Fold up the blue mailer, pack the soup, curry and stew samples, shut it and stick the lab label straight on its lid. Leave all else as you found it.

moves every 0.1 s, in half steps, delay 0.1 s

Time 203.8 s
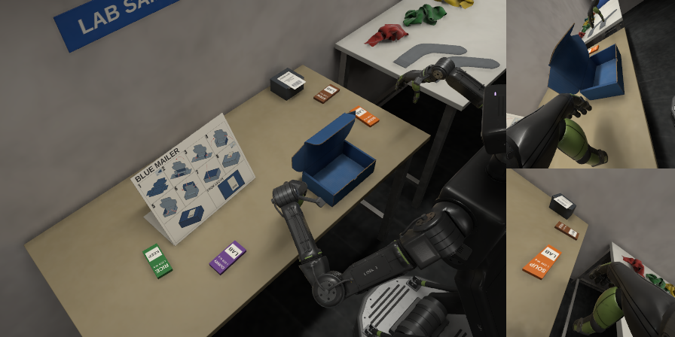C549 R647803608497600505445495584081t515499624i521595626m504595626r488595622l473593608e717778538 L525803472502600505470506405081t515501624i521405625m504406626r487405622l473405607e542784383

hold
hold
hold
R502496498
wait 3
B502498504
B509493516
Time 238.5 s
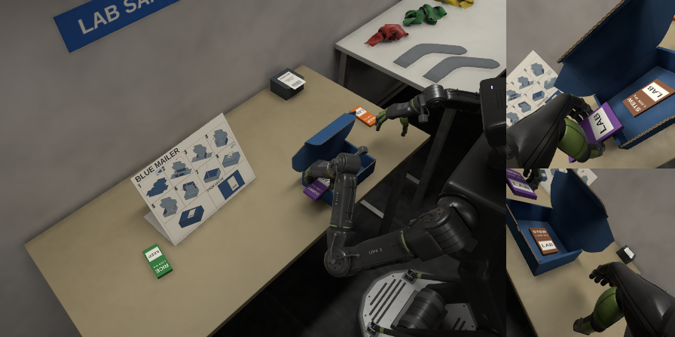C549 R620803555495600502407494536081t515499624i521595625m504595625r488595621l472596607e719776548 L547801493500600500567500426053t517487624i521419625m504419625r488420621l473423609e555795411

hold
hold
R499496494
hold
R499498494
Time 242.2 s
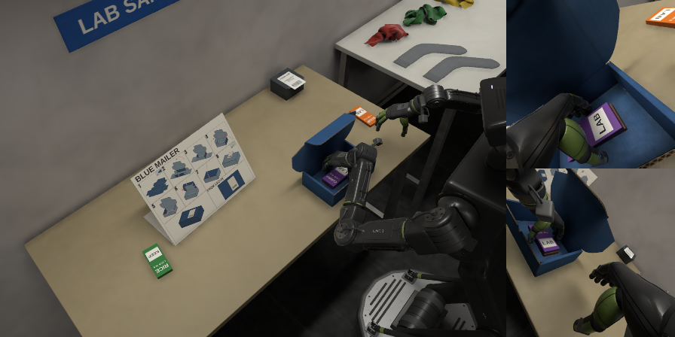C549 R620803554495600502407494536081t515499624i521595625m504595625r488595621l472596607e718777548 L568825524500600500567500426082t515502624i521405626m504406625r488405622l473406607e565797434

R494502520504488499500
R487506546506474501500
R482510567510462500500 L502494498l499497499
R480512578512454499500 L502488498
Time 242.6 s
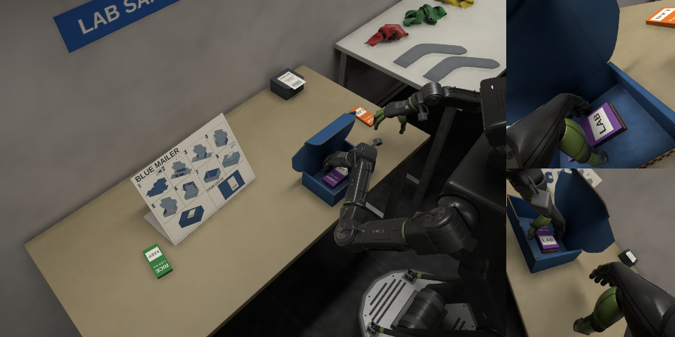C549 R618805562495600505403494522081t515499624i521595625m504595625r488595621l472596607e716775550 L568825524500600500567500426082t515502625i521405626m504406625r488405622l473407608e565797434

R478512580514452499500 L501468494
R478512580514452499500 L501438487
R478512580514452499500 L498422474e477474505
R481510582515452501500 L487422450e453462483
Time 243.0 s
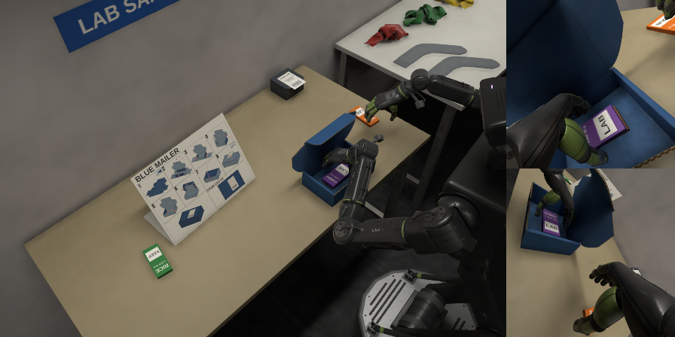C549 R613808581493599511401494485081t515499624i521595625m504595625r488595621l472596607e705777554 L569816523500600500567500426082t515502625i521405626m504405625r488405622l472404607e562793435

R481512582514454499500 L473438430e446466458
R479512582514454499500 L456458418e454480438
R481510574514456499500 L443474414e463488422
R488508556512466499500 L436484412
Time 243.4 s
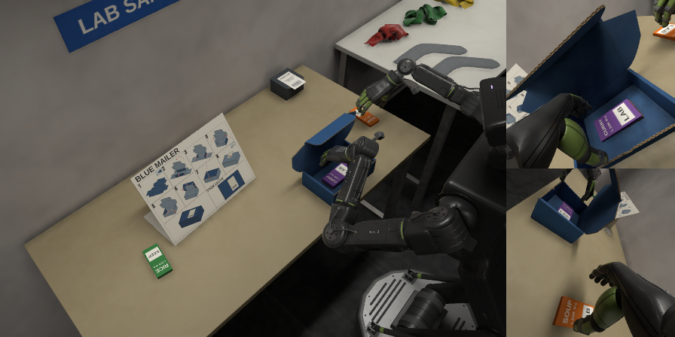C549 R608811600488598516413497451081t515499624i521595625m504595625r488595621l472596607e685774558 L561804508500600500567500426082t515502625i521405626m504405625r488405622l472404606e551788421

R493504534508478500500 L432488414500502500500
R499500513 L433492416500506502500
R502498502 L431496417500510502500
L429500417502514502500e497484390
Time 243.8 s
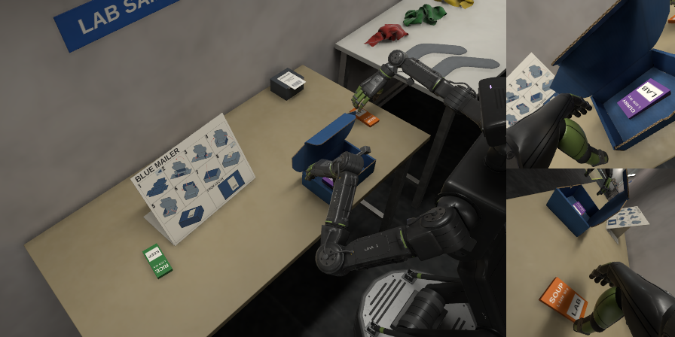C549 R606812607485597518421499439081t515499624i521595625m504595625r488595621l472596607e678771558 L547802492499600501565501424082t515502625i521405626m504405625r488405622l472404606e547786405

L425502418504518501500
L425504420505520503500
L433504428505518503500
L449502443502514502500
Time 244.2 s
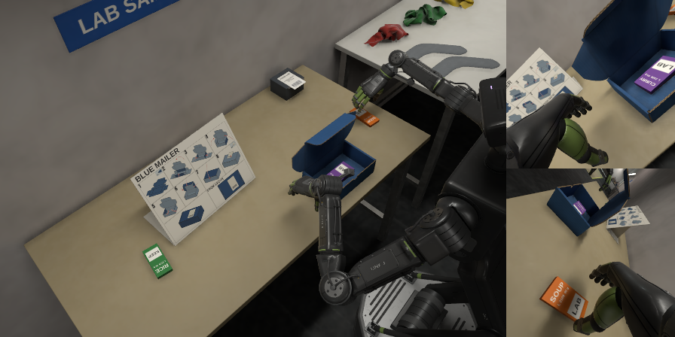C549 R607812607485597519420500440081t515499624i521595625m504595625r488595621l472596607e678771559 L529803472498600504553505415082t515502625i521405626m504405625r488405622l472404606e548778375

L468500464500510502500
L486500485
L499500496500500500500
hold
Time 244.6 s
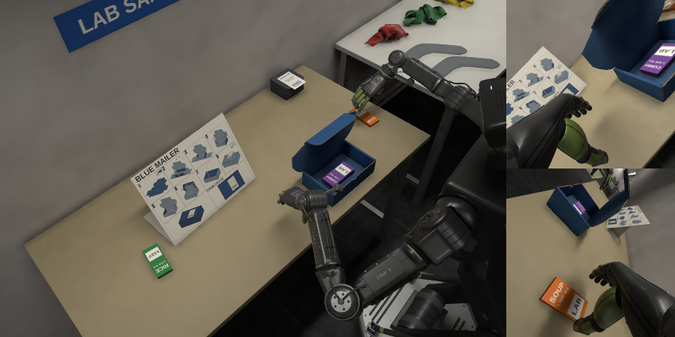C549 R607812607485597519420500440081t515499624i521595625m504595625r488595621l472596607e678771559 L523803466497600505548506412082t515502625i521405626m504405625r488405622l472404606e549775369

hold
R502508498
R503524497
R504544499
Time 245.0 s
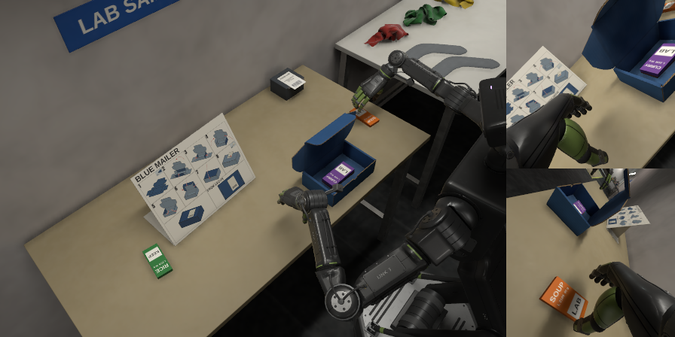C549 R607813607485597519420500440081t515499624i521595625m504595625r488595621l472596607e678771558 L523803466497600505548505413082t515502625i521405626m504405625r488405622l472404606e549775369

R506556499
R504554499
R504546499
R502532498
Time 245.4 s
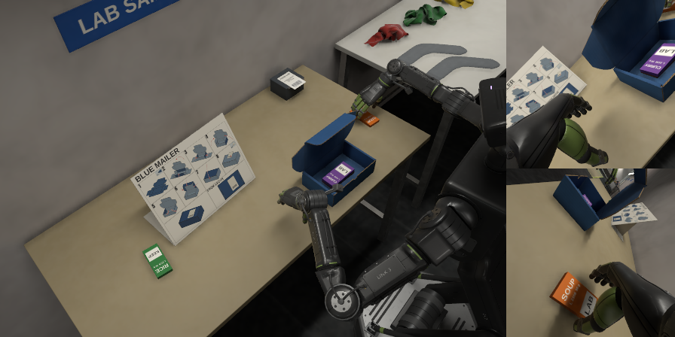C549 R607826607485597519420500440081t515499624i521595625m504595625r488595621l472596607e676776556 L523803466497600505548505413082t515502625i521405626m504405625r488405622l472404606e549775369

R502520498
R502508498
hold
hold
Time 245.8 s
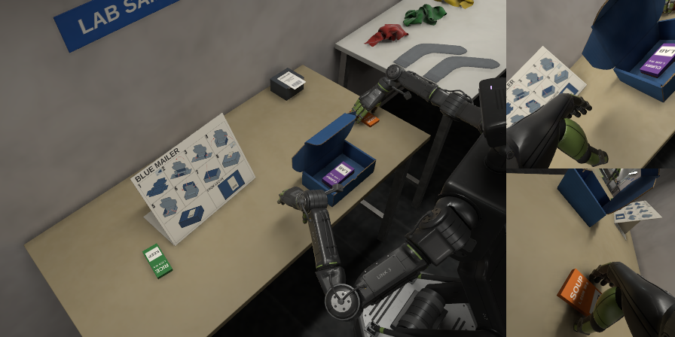C549 R607830607485597519420500440081t515499624i521595625m504595625r488595621l472596607e675776556 L523803466497600505548505413082t515502625i521405626m504405625r488405622l472404606e549775369

hold
R502498500
Rt500505500i500495500m500495500r500494500l500496502
hold
Ri500496500m500495500r500495500l500496502
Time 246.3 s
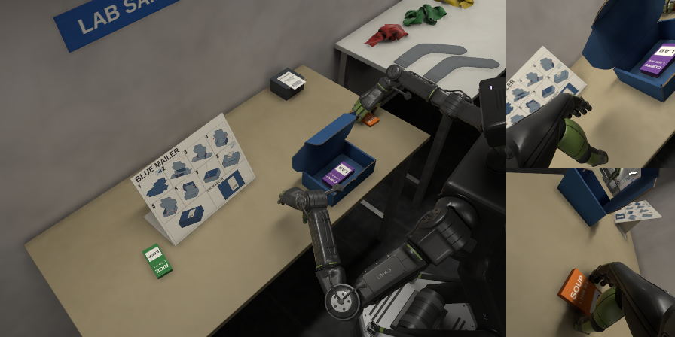C549 R607830607485597519420500440076t515502625i521592626m504592625r488592621l472594608e675776556 L523803466497600505548505413082t515502625i521405626m504405625r488405622l472404606e549775369

Rt500504500i500495500m500495500r500495500l500496501
Rt500504500m500495500r500495500l500496501
Rt500504500i500495500m500495500r500495500l500496500
Rt500504500i500495500m500495500r500495500l499499499
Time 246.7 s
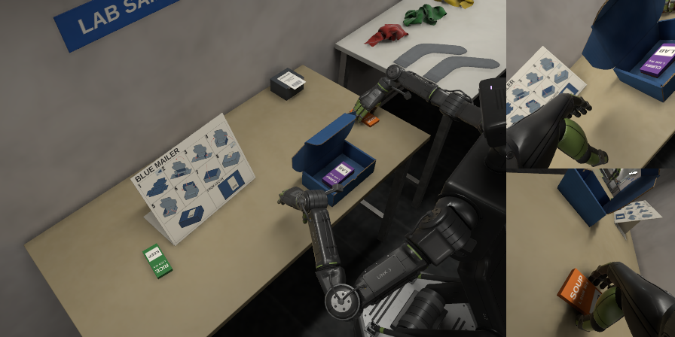C549 R607830607485597519420500440064t515507624i521586625m504585625r488585621l474585610e675776556 L523803466497600505548505413082t515502625i521405626m504405625r488405622l472404606e549775369

Rt500504500i500495500m500495500r500495500l499501499
Rt500504500i500495500m500495500r500495500l499503498
Rt500504500i500495500m500495500r500495500l499504498
Rt500499500i500495500m499500500r500495500l499504498
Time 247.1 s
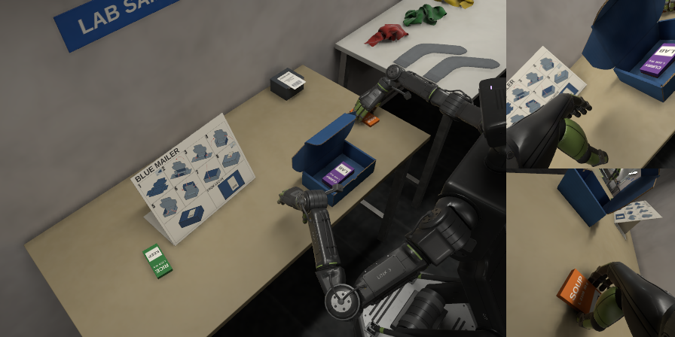C549 R607830607485597519420500440056t515510624i521581625m504581626r488579621l474582611e675776556 L523803466497600505548505413082t515502625i521405626m504405625r488405622l472404606e549775369

Ri500495500m500501500r500495500l499508498
Rt500507500i500498500m500498500r500498500
Rt501516499i500495499m500495499
Rt501522498i500492499m500494499
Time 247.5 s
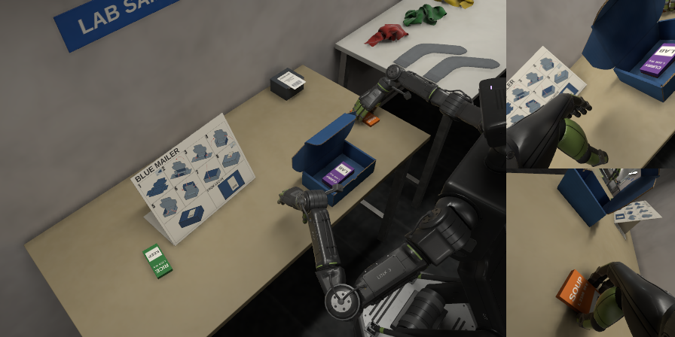C549 R607830607485597519420500440054t515511625i521580625m504580626r488575621l473590609e675776556 L523803466497600505548505413082t515502625i521405626m504405625r488405622l472404606e549775369

Rr500497500
Rt501520497i500489499m500493499
hold
hold
